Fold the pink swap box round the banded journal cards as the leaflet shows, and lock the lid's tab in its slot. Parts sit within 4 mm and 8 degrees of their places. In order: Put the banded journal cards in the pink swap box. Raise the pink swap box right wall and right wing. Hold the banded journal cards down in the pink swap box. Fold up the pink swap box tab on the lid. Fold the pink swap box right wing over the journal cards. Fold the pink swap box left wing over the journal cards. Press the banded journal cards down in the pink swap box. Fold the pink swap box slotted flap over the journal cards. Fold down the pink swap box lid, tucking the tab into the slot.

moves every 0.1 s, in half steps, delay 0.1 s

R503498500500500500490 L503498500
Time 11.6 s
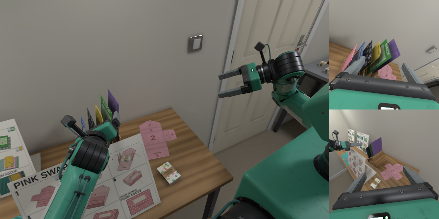C538 R548593400413544521522497598110e643631439 L445612375483532593588462529110e437624238

R484504500498502499500
R455514505498508496500 L503498497
R428522509497512495500
R416526509497512495500
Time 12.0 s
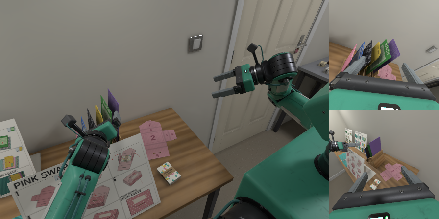C538 R539596401415547524527498596100e634631439 L445612375483532593588462529110e437624237

R418534503496514492500
R425544491496516492500
R440556475495516493500
R452568461495514493500
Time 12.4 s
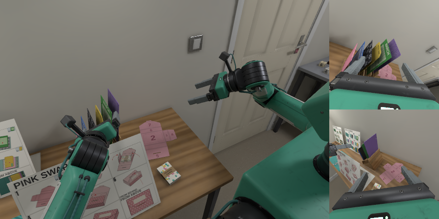C538 R522606399421552531537500593100e616632437 L445612375483532593588462529110e437624237

R462572452495514493500e446506487
R469576447495514493500e458474495
R478578444496514492500e463450501
R487580443496514492500e458442497
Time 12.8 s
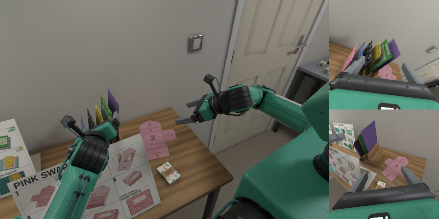C538 R514623388427558538546501589100e606628436 L445612375483532593588462529110e437624238

R495580442495516493500e454442496
R504578441493516492500e444444486
R514580442493516489500e441444484
R524580442495516491500e436444474
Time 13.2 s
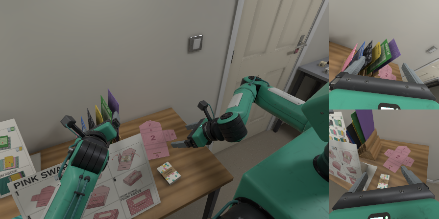C538 R514641376436563544557501582100e594615433 L445612375483532593588462529110e437625238

R524578450493514492500e442444474
R519578464495512493500e447446470
R503584487497510495500e464476481
R485588509e485516493
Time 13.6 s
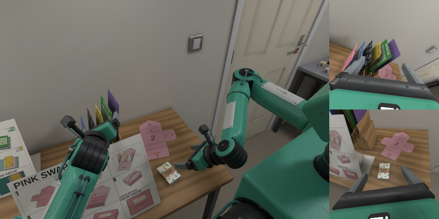C538 R517659369443567548565500576100e583606427 L445612375483532593588462529110e437624238

R478582521
R478574524498500499500
R486548514
R496520505
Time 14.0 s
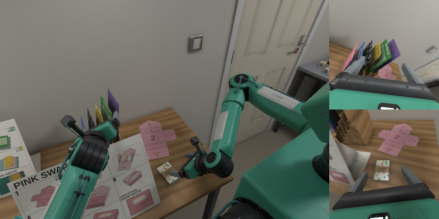C538 R512674373444568548565500576100e583614427 L445612375483532593588462529110e437625238

hold
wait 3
R501498498
hold
R503496497
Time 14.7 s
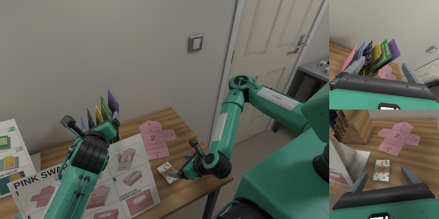C538 R512674373444568547565500576100e583614427 L445612375483532593588462529110e437625238

hold
hold
R502502501
R493516499
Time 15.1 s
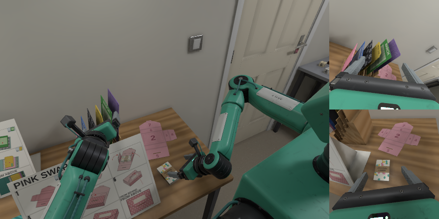C538 R512674373444568547565500576100e583614427 L445612375483532593588462529110e437625238

R484534500e489516491
R476546501 L503498500
R473550502
R480546502
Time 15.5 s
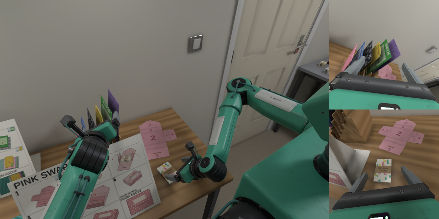C538 R508682373444568548565500576100e580619425 L445612375483532593588462529110e437624238

R486542504
R491536505
R496526502e495508496
R502512501e497502497
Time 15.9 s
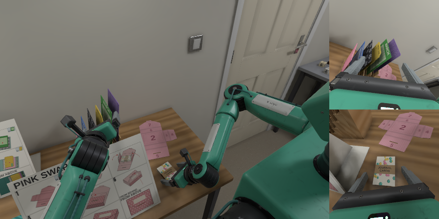C538 R504691374444568547565500576100e579624424 L445612375483532593588462529110e437624238

hold
R503500500
hold
hold
hold
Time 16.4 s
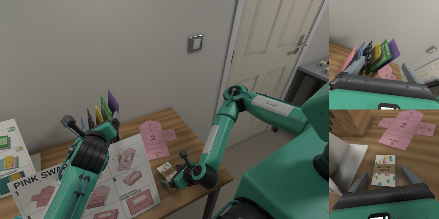C538 R504693374444568547565500576100e579624424 L445612375483532593588462529110e437625238

R501498498500500500460
R503498500500500500460
R503498500500500500460
R503498500500500500473
hold
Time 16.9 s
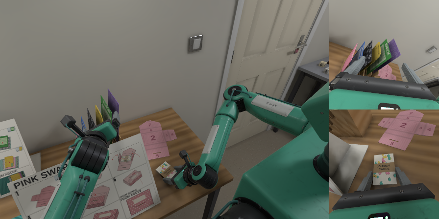C538 R504692374444568547565500576063e579624424 L445612375483532593588462529110e437625238

hold
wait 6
R504466501
R506434505
R517424514502498501500e521446522
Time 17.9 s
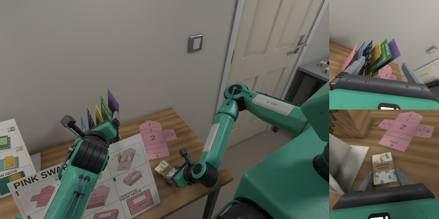C538 R504686374444568547565500576063e580620425 L445612375483532593588462529110e437625238

R532434528502494501500
R551454546500492503500
R565474563500490503500e601466550
R572488573502488504500e618468548
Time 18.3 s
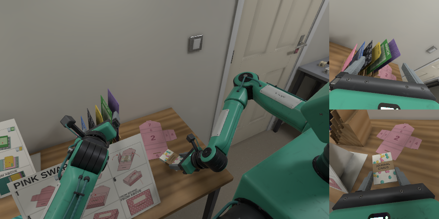C538 R514676384441567544560501580063e595611434 L445612375484532593588462529110e437625238

R568492578503486503500e629470544
R565496583502486501500e639470532 Le500502503
R560496584500488503500e641474523
R563496581502488504500e639476512
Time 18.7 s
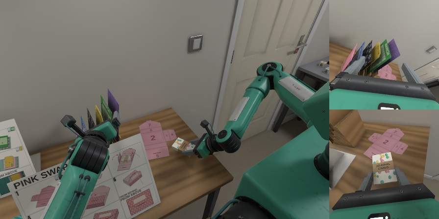C538 R528675401435566539552501585063e624604441 L445612375484532593588462529110e437625238

R567492579503488503500e650488502
R572492576502488501500e665520489
R576492571500488503500e671542473
R580488569502488504500e662528458
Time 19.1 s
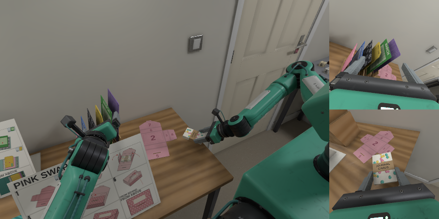C538 R542674418431564533544501590063e659607439 L445612375484532593588462529110e437624237

R584486562502488504500e645512447
R588480553503488503500e637502438
R590478541503490503500e625498434
R585478535500490503500e605492430 Le499508504
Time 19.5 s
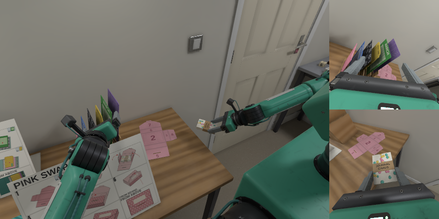C538 R561670430427562528536500593063e690608425 L445612375484532593588462529110e437624238

R570482528500490503500e578486442 Le499510504
R540490517
R513496506
hold
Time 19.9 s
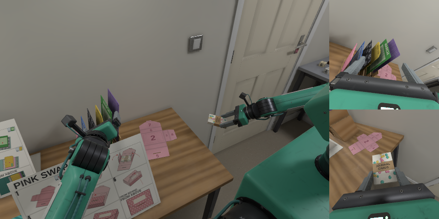C538 R570668434425561525532500595063e701606417 L445612375483532593588462529110e437625238

hold
hold
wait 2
R500498497
hold
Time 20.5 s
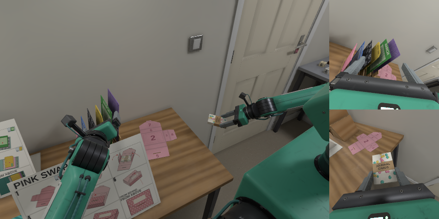C538 R570668434425561525532500595063e700606417 L445612375483532593588462529110e437625238

hold
hold
R501496498 L501496498
R501488498e499490502 L501488498e499490502
R501476498e499476502 L501476498e500476500
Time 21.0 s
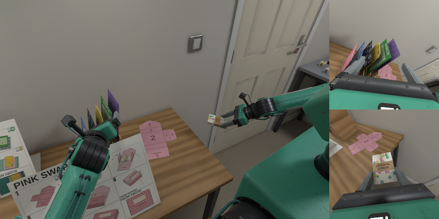C538 R570668434425561525532500595063e700605417 L445612376483532593588462529110e437624238

R503464497e499464502 L503464497e500466500
R503456497e499458502 L503456497e499462502
R501446498e500454500 L503448497e498460506
R500442500e500452500 L500442497e497460507
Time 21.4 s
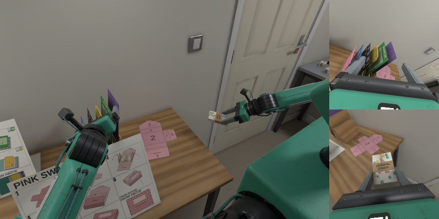C538 R570660434425561525532500595063e701597417 L445604375483532593588462529110e437615238

R501454498e500460500 L501454498e498466506
R501462498e499462502 L501462498e500466503
R501456498e499458502 L501456498e500462503
R501452498e499454502 L503452497e500458503
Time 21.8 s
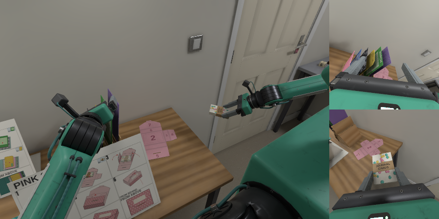C538 R570650434425561525532500595063e701588416 L445594376483532593588462529110e437606238

R501454498e499454502 L503454497e499458502
R501458498e499458502 L501458496e500462503
R501460498e499460502 L500460497e500464503
R501454498e499456502 L501454498e499462504
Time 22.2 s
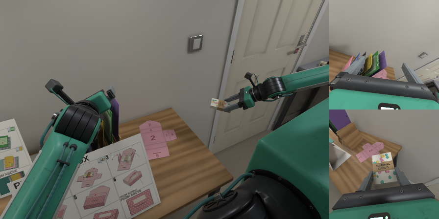C538 R570640434425561525532500595063e701578416 L445584375483532593588462529110e437597238

R501454498e499456502 L501454498e499460504
R503452497e499454502 L503452497e499460504
R501456498e499456502 L503456497e500460503
R501454498e497456503 L501454498e500458503
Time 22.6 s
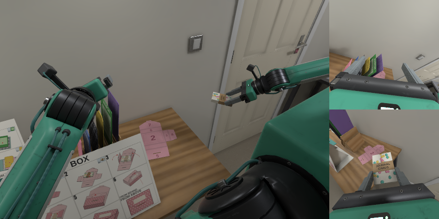C538 R570630434425561525532500595063e701569416 L445574375483532593588462529110e437588238

R501456498e497454503 L501456498e500458503
R501460498e497456503 L503462497e500458500
R501472498e495464503 L503472497e501466498
R503484497 L500484497e502486501
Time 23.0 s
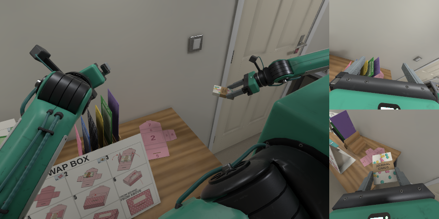C538 R570622434425561525532500595063e700560417 L445566375483532593588462529110e437578238

Le500498503
hold
hold
hold
